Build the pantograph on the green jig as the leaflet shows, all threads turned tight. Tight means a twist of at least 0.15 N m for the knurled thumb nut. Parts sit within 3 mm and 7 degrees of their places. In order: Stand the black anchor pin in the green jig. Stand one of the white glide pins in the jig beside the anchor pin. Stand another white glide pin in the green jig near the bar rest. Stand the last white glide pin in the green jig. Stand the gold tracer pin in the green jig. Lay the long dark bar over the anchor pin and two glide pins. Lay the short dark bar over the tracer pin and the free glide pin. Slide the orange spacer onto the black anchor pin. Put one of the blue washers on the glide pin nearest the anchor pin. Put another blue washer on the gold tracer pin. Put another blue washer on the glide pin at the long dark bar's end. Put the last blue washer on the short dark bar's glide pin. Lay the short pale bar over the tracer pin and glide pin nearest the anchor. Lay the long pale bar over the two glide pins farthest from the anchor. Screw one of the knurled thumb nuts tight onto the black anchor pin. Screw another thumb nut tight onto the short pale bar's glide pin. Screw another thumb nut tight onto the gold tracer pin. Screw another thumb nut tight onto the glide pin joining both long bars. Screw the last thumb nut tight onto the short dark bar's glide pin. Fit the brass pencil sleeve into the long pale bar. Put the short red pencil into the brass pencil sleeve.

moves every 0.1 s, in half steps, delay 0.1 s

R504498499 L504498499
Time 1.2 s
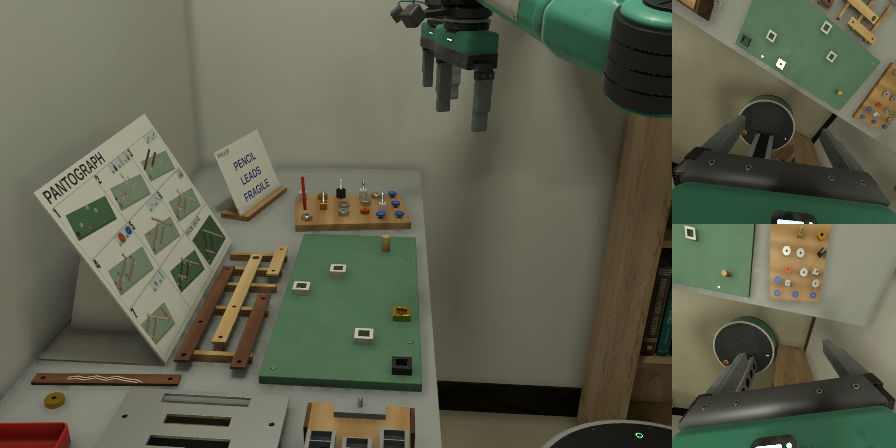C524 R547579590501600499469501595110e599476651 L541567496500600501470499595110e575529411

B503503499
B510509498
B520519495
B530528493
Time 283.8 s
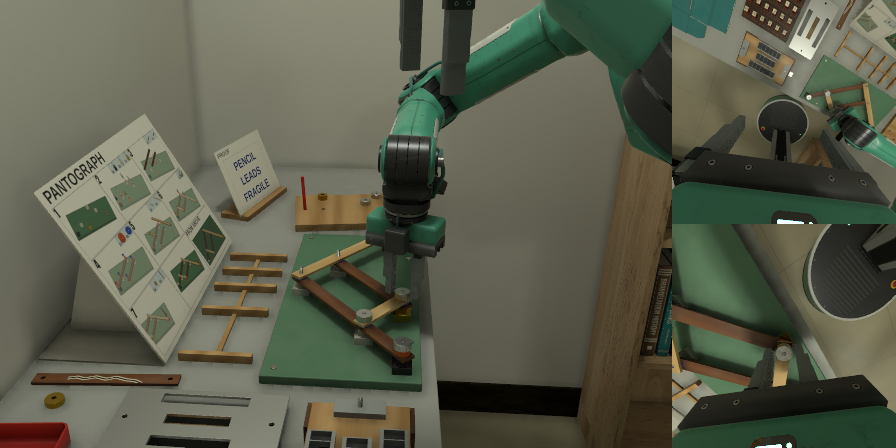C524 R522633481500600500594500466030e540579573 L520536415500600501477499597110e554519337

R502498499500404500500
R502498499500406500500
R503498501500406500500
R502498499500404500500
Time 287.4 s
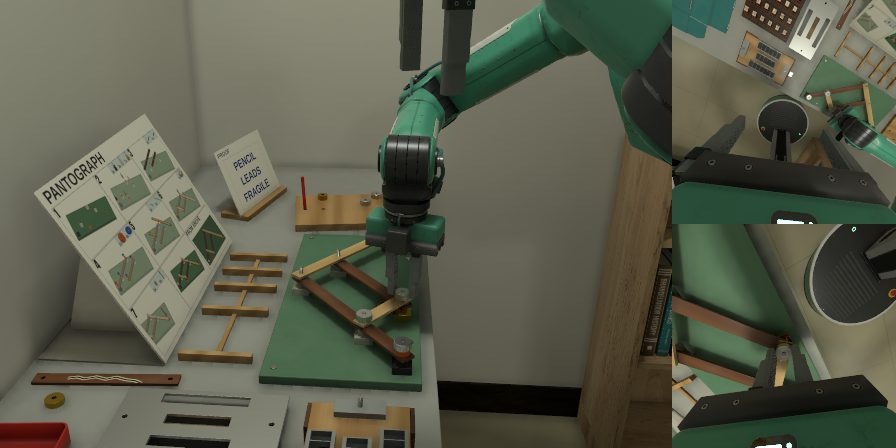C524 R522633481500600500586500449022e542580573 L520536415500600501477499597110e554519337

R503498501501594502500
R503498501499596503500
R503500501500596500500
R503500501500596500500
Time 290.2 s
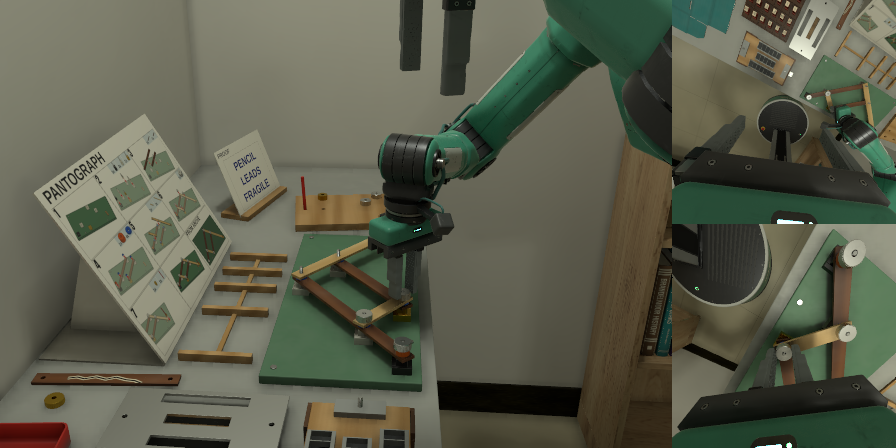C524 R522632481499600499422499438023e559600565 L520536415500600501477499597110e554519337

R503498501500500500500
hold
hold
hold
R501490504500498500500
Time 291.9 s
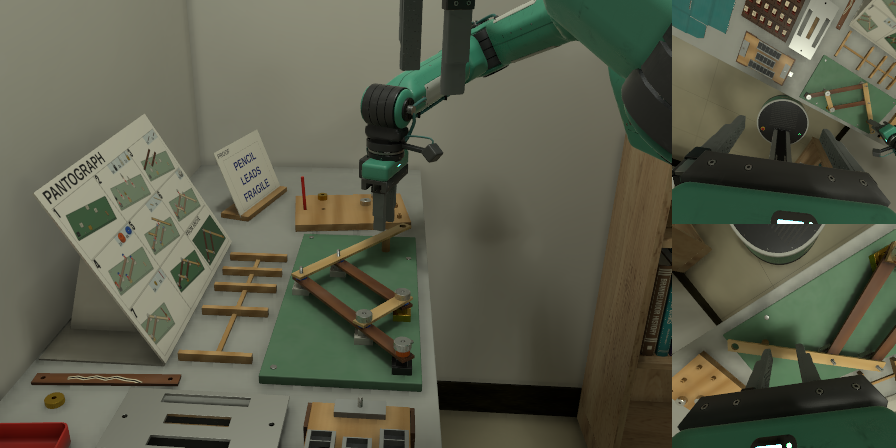C524 R516626534500600500463499407035e572559607 L520536415500600501477499597110e554519337

R490492615502466499500
R490492613500468500500
R492494613500468500500
R492494613500466500500
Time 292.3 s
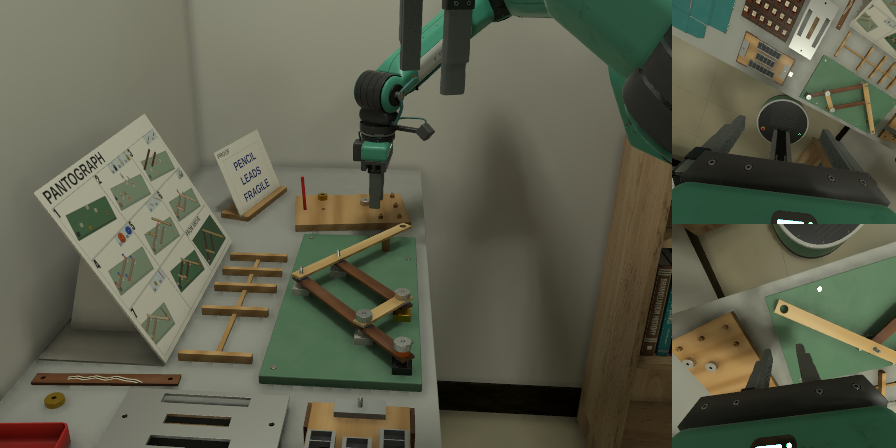C524 R514625558500600500486500401035e576532614 L520536415500600501477499597110e554519337

R490492613502466499500
R490494615502466499500
R492496615502466499500
R492500606501468502500
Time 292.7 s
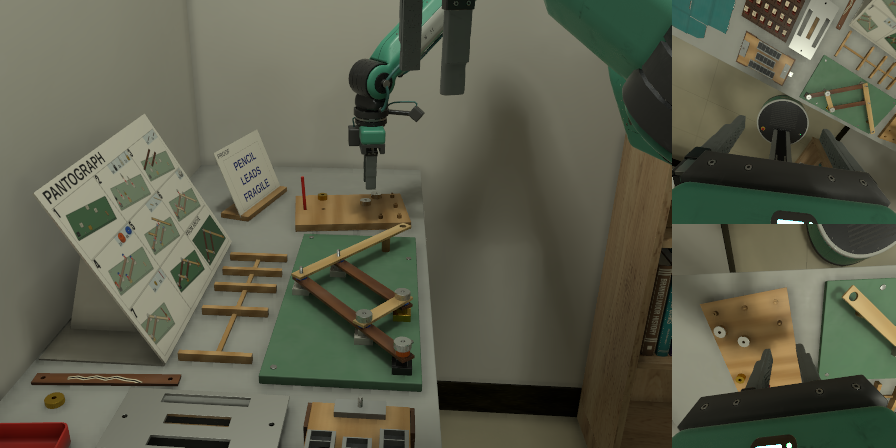C524 R511625582500600500511500401035e576512614 L520536415500600501477499597110e554519337

R494506593503472501500
R496514569502480499500
R500522538502488499500
R503522514
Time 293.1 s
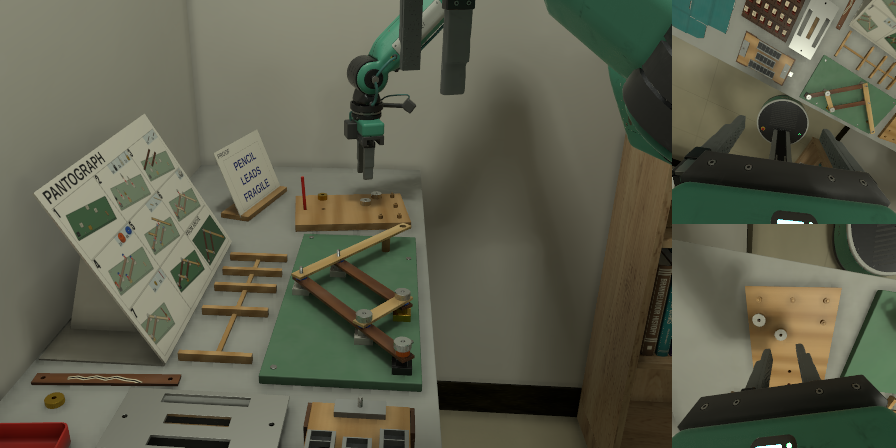C524 R509628600500600500528500404035e577509614 L520536415500600501477499597110e554519337

R503514501
R502502499500500500500
hold
R504498499
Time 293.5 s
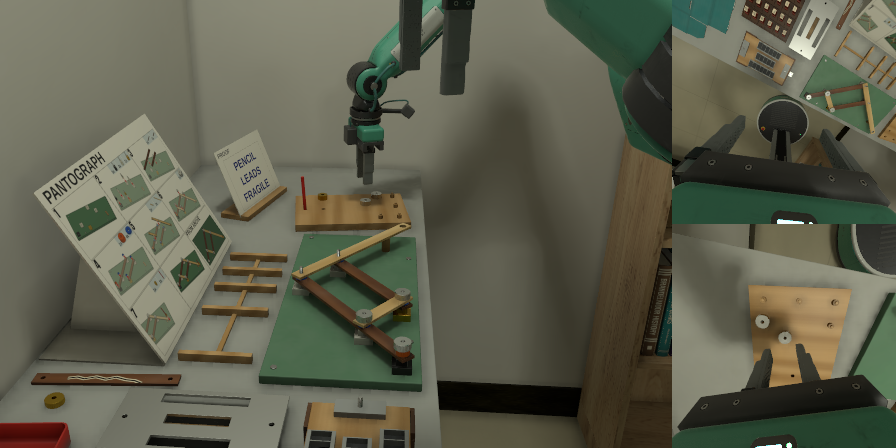C524 R509630600500600500529500404035e577511614 L520536415500600501477499597110e554519337

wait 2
R501498497
hold
R504506499
R506524498
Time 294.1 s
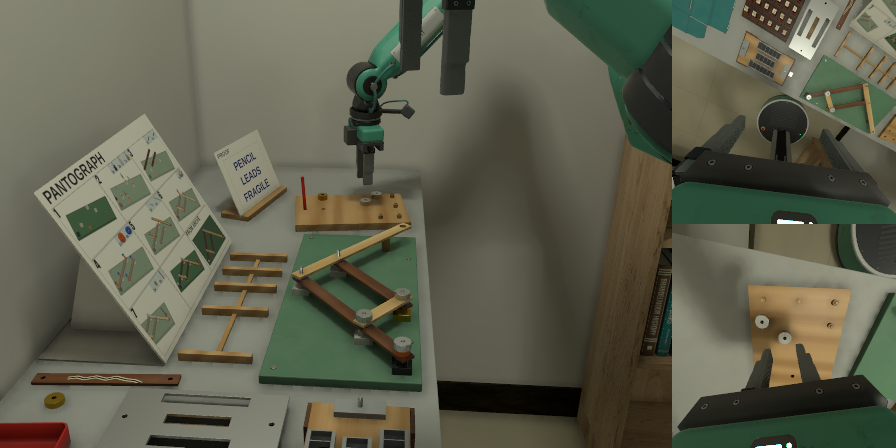C524 R509631600500600500529500404035e577512614 L520536415500600501477499597110e554519337

R506540498
R504544499
R504540499
R502530499
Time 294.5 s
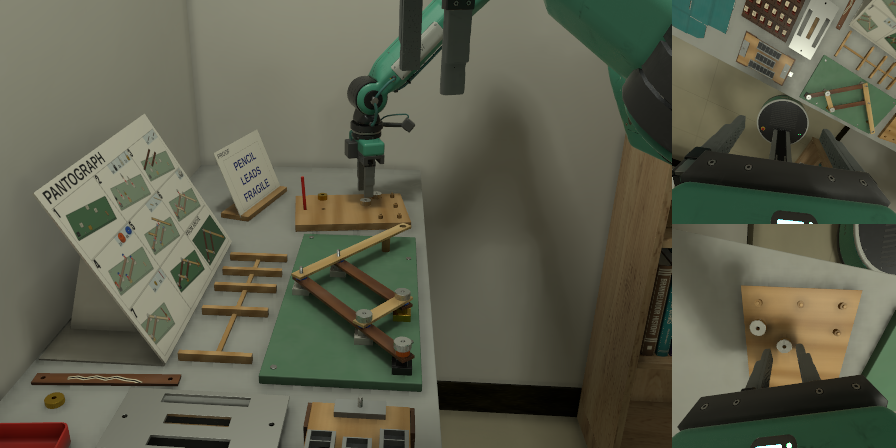C524 R510640600500600500529500404035e577520615 L520536416500600501477499597110e554519337

R502518499
R501508497
hold
R502498499
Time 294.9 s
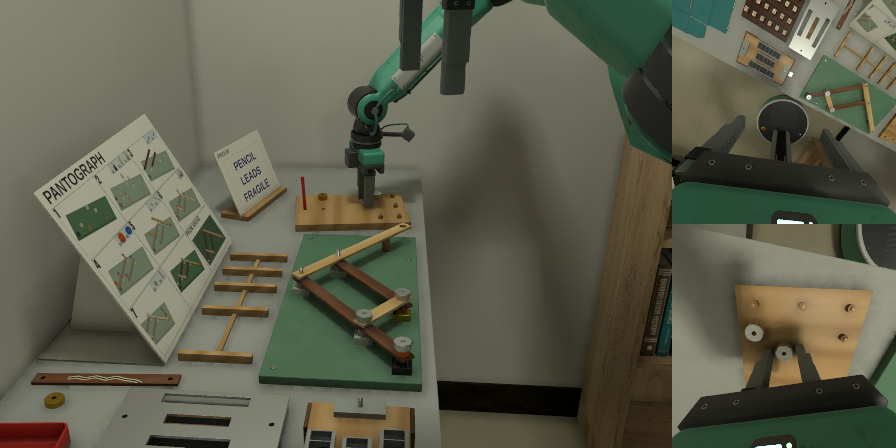C524 R510643600500600500529500404035e577524615 L520536415500600501477499597110e554519337

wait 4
R502498499500502500465
hold
hold
hold
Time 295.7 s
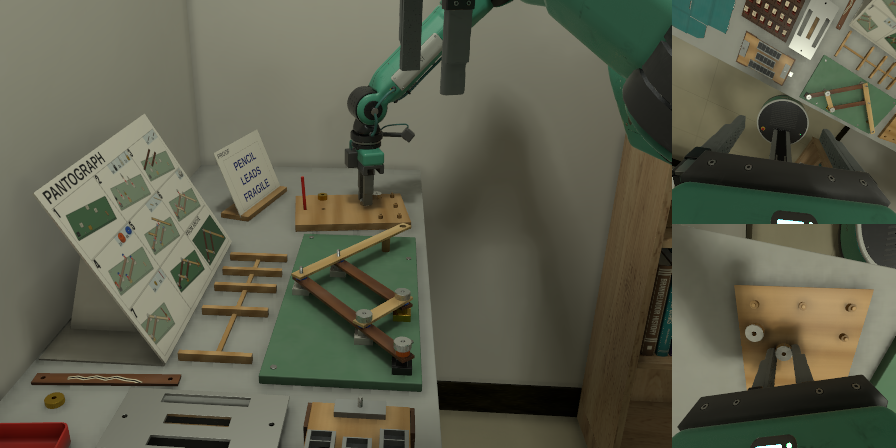C524 R510643600500600500528500404023e577524615 L520536415500600501477499597110e554519337

R503488497
R503468495500498500500
R497446486500496500500
R490428465500490500500
